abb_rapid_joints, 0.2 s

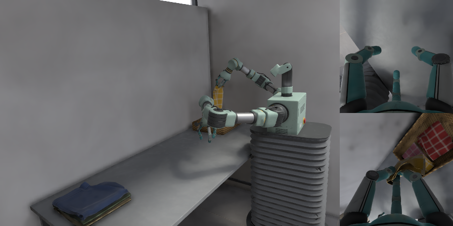R joints 111 43 -70 78 -137 115 -12, 636 -302 1180, 59 9 -80, -79 -12 -60, 0, tips 0 -11 148, 4 4 148, -6 3 148. L joints 105 59 -93 116 -118 116 28, 427 301 937, 0 0 -100, 98 18 0, 76, tips 0 46 147, 40 -23 147, -41 -23 147. Torso joints 268. Base. Camera -313 1640 1492, 59 -77 -24, -80 -59 -8
T_ROB_R: MoveAbsJ [110.5,43.1,-69.7,78.2,-137.3,114.6,-12.0], vmax, fine, tool0;
T_ROB_R: g_MoveTo 0.0;
T_ROB_R: Set_thumb [0.0,-10.8,147.7];
T_ROB_R: Set_index [4.4,4.0,148.2];
T_ROB_R: Set_middle [-5.6,3.3,148.1];
T_ROB_L: MoveAbsJ [104.6,59.4,-93.4,115.8,-118.4,116.4,27.8], vmax, fine, tool0;
T_ROB_L: g_MoveTo 76.5;
T_ROB_L: Set_thumb [0.0,46.0,146.7];
T_ROB_L: Set_index [40.1,-22.7,146.9];
T_ROB_L: Set_middle [-40.6,-22.9,147.1];
Set_torso [268.4];
Set_base [0.0,0.0,0.0];

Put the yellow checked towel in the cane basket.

T_ROB_R: MoveAbsJ [108.1,42.4,-68.9,77.8,-138.5,111.7,-9.6], vmax, fine, tool0;
T_ROB_R: g_MoveTo 54.9;
T_ROB_R: Set_thumb [0.0,25.6,120.2];
T_ROB_R: Set_index [-36.1,-20.3,101.7];
T_ROB_R: Set_middle [34.0,-20.4,102.7];
T_ROB_L: Set_thumb [0.0,46.1,146.8];
T_ROB_L: Set_index [40.2,-22.7,146.9];
T_ROB_L: Set_middle [-40.3,-22.9,147.1];
